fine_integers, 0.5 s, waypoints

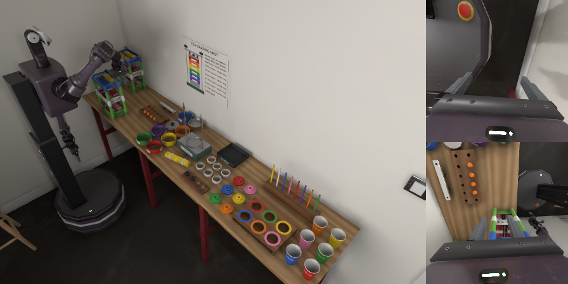R 455 -69 1080, 0 0 -100, -100 0 0, 46. L 74 294 393, 0 0 -100, 0 100 0, 110. Base. Camera -334 -1772 2101, 53 54 -66, 71 -70 0
45469,-6896,108002,-22133,22210,2,4593,7435,29355,39290,3,-31404,3,11000,0,0,0

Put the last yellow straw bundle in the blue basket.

44840,-25948,102512,-23026,21288,-47,4593,7421,29320,39302,5,-31400,20,11000,0,-4,-1
